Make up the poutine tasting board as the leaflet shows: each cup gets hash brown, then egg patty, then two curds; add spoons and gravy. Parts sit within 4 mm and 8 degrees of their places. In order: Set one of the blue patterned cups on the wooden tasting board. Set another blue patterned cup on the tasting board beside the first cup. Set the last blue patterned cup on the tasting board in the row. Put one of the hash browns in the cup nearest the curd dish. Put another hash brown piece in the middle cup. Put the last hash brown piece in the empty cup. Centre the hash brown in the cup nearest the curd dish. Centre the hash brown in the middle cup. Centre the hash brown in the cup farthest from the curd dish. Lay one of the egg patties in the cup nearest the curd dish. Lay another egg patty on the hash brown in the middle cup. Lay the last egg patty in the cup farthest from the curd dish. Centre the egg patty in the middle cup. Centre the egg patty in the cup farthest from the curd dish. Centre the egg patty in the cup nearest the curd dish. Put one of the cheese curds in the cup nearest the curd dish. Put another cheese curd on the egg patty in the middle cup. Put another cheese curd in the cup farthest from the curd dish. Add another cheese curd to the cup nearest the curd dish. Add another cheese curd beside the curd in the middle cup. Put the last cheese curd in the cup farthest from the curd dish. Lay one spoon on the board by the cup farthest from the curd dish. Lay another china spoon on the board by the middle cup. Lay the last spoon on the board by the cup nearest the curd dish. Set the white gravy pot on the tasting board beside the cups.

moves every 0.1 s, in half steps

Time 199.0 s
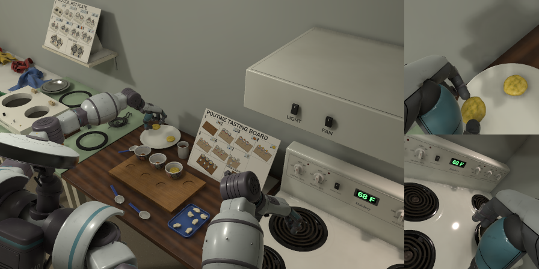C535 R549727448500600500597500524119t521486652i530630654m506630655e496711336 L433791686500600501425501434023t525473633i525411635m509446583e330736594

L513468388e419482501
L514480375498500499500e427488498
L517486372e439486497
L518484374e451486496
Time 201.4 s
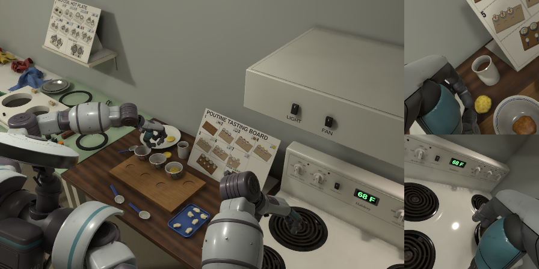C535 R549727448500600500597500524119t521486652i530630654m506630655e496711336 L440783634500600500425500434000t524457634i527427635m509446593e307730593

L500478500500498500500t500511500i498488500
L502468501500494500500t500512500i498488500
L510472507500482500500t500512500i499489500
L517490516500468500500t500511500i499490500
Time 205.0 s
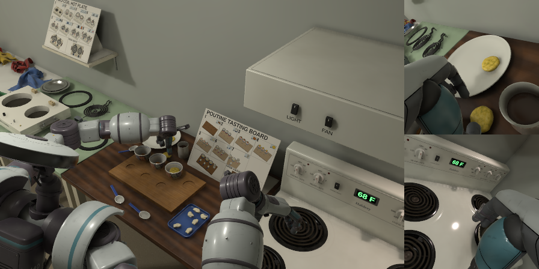C535 R549727448500600500597500524119t521486652i530630654m506630655e496710336 L450797643502600501553500415029t524476633i525408636m509446593e350738592

L501498496501436502500
L501498498501444504500e570482484
L500502500501456504500e555464488
L501496502501470502500e537464491
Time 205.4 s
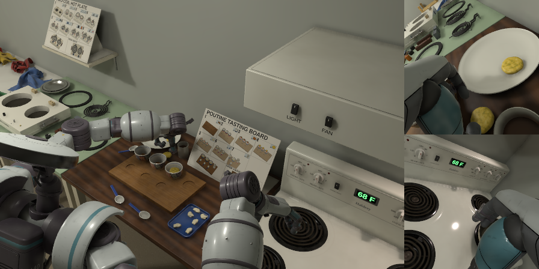C535 R549726448500600500597500524119t521486652i530630654m506630655e496711336 L450796642501600502578501438029t524476633i525408636m509446593e363735589

hold
L499498498500496500500
hold
hold
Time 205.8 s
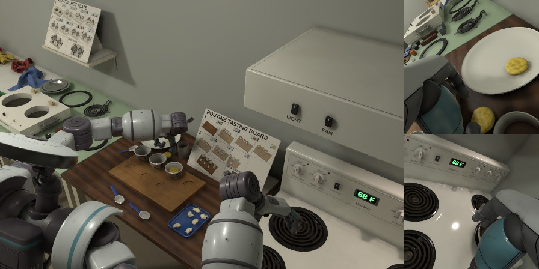C535 R549726448500600500597500524119t521486652i530630654m506630655e496710336 L450796642501600502582501443029t524476633i525408636m509446593e365733588

L502514501497498503500
L504528501495496504500
L504536499496498501500
L500530500
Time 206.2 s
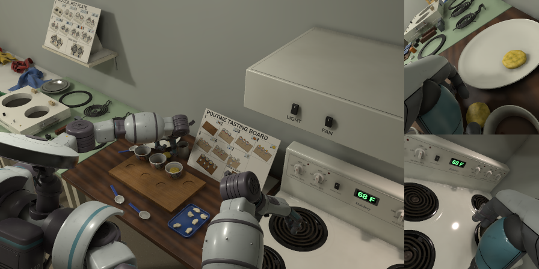C535 R549727448500600500597500524119t521486652i530630654m506630655e496710336 L451802642499600499583500445029t524476633i525408636m509446593e368736587

L498518501
hold
hold
hold
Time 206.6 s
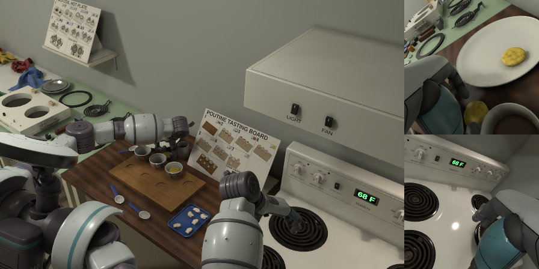C535 R549726448500600500597500524119t521486652i530630654m506630655e496710336 L450803642500600500583500444029t524476633i525408636m509446593e367737587

hold
L500504500
L500508500
L500510500
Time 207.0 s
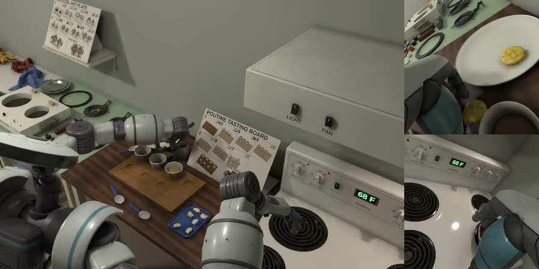C535 R549726448500600500597500524119t521486652i530630654m506630655e496710336 L450804642500600500583500444029t524476633i525408636m509446593e367738587

L500510500
L500508500e500498500
L500508500e502496501
L500504500
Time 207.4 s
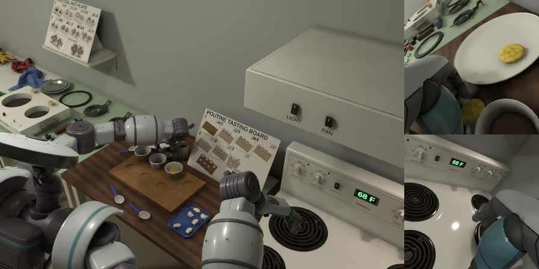C535 R549727448500600500597500524119t521486652i530630654m506630655e496711336 L450806642499600500583500445029t524476633i525408636m509446593e368738587

hold
hold
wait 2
L500502500
L500504500
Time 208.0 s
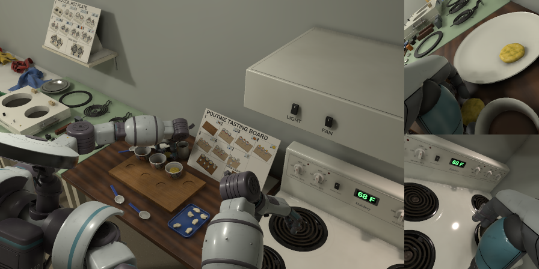C535 R549726448500600500597500524119t521486652i530630654m506630655e496711336 L450806642500600500583500444029t524476633i525408636m509446593e368738587

L500504500
L500504500
hold
L500504500
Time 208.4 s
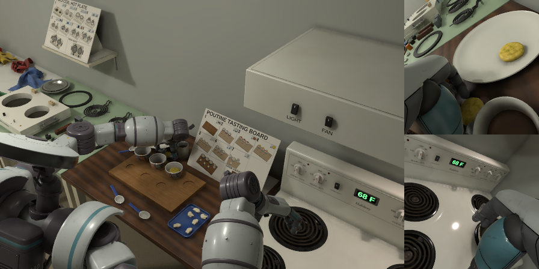C535 R549727448500600500597500524119t521486652i530630654m506630655e496711336 L450807642500600500583500445029t524476633i525408636m509446593e368739587

hold
hold
L500500500i500499500
hold
hold
Li500499499
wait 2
Lt500496500i500504501
Lt500495500i500506501
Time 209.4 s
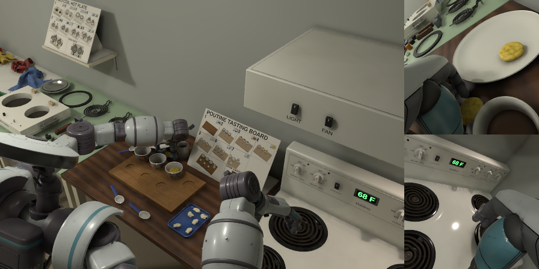C535 R549727448500600500597500524119t521486652i530630654m506630655e496711336 L450807642500600500583500444029t524476633i525407635m509446593e368739587

hold
Lt500500499i500500499
Lt500498499i500502498m500500498
Lm500501496
Lt500497500i500503500
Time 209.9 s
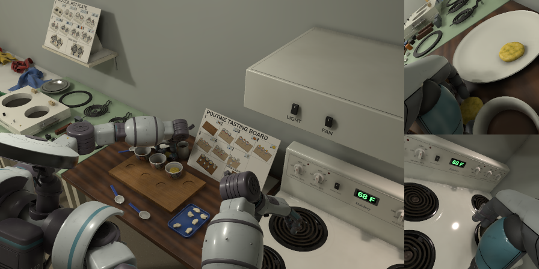C535 R549727448500600500597500524119t521486652i530630654m506630655e496711336 L450807642500600500583500444025t524473633i525410634m509446591e368739587

Lm500500496
L500500500m500500496
Lm500500496
Li500503499m500500496
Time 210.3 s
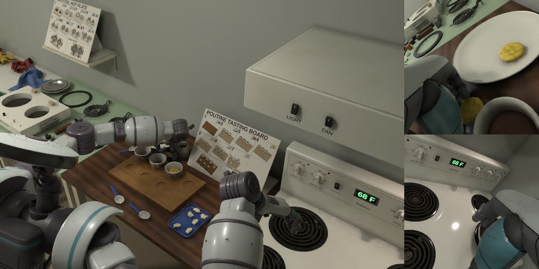C535 R549727448500600500597500524119t521486652i530630654m506630655e496711336 L450807642500600500583500444024t524473633i525411635m509446586e368739587

L502500499
Lm500499497
L500500500
L498498501
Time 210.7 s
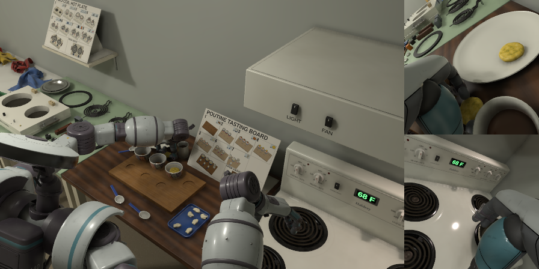C535 R549727448500600500597500524119t521486652i530630654m506630655e496711336 L450807642500600500583500444024t524473633i525411635m509445583e368739587

L500496500
L500494500
L500492500
L500488500
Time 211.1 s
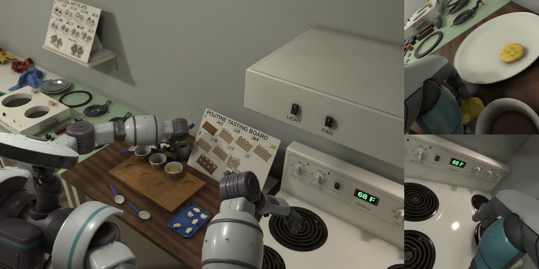C535 R549727448500600500597500524119t521486652i530630654m506630655e496711336 L450806642500600500583500444024t524473633i525411635m509445582e368738587

L500484500
L500478500
L500472500
L501462502e501468504
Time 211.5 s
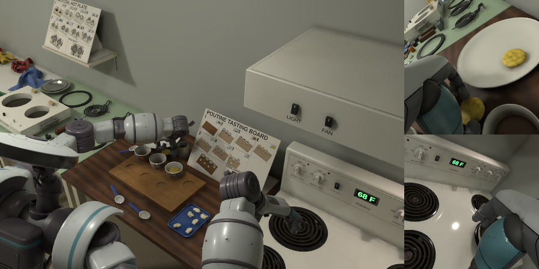C535 R549727448500600500597500524119t521486652i530630654m506630655e496711336 L450801642500600500583500444024t524473633i525411635m509445582e367736587

L501450502e499448504
L500442500e501442504
L500444500e501444502
L500454500e502454501
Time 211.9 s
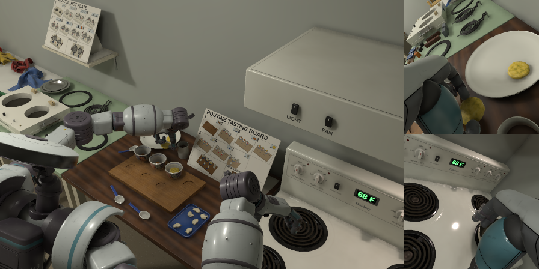C535 R549726448500600500597500524119t521486652i530630654m506630655e496710336 L450790642500600500583500444024t524473633i525411635m509445582e367725588

L500466500e502472501
L501480502e500486500
hold
hold
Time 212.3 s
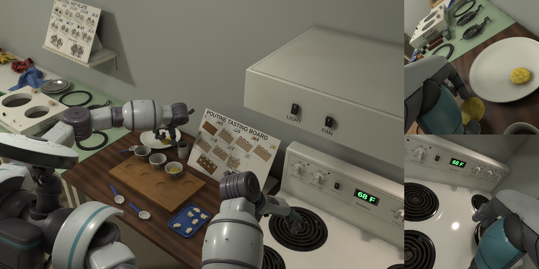C535 R549727448500600500597500524119t521486652i530630654m506630655e496711336 L450785642500600500583500444024t524473633i525411635m509445582e367721588

L499500498
hold
L497498497500504500500
L491498490500510500500
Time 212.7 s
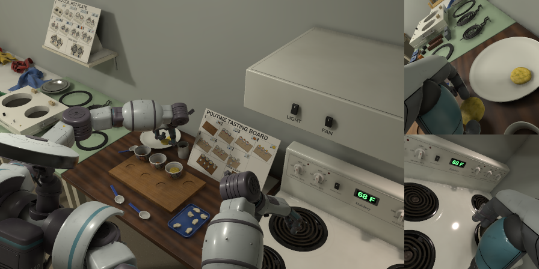C535 R549727448500600500597500524119t521486652i530630654m506630655e496711336 L450785642500600500583500443024t524473633i525411635m509445582e366721589

L482496482500518500500e458482512
L473492472500528500500e438464516
L466488462499538498500t501497499i500502500e422454518
L459488453498544499500e409462518
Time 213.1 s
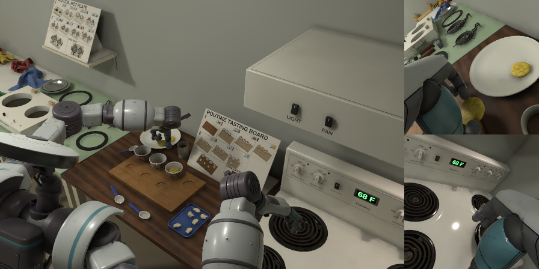C535 R549727448500600500597500524119t521486652i530630654m506630655e496711336 L445784636499600500570501428024t524473633i525411635m509445582e354714592

L458486450498548499500e404472515
L460488447498548501500e405478511
L463490444498548501500e412480507
L469494438498548499500e418482503
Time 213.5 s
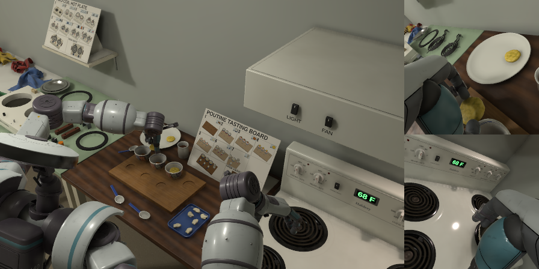C535 R549727448500600500597500524119t521486652i530630654m506630655e496711336 L437782624499600500540501408024t525473633i525411635m509445582e335709594

L477494434498548499500
L480496431498548499500
L486498429498546499500e442516500
L491498428499546496500e449516498
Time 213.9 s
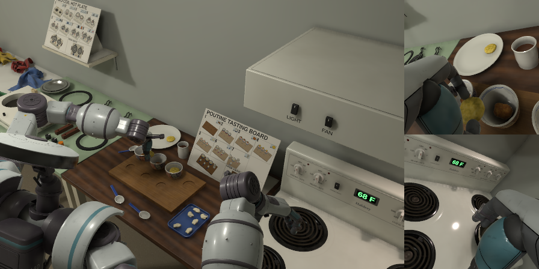C535 R549727448500600500597500524119t521486652i530630654m506630655e496711336 L432781610500600500506500400024t525473633i525411635m509445582e321708594

L502502427498544494500e458510498
L514498427497544490500e462504497
L525502428494542487500
L537500433493538483500
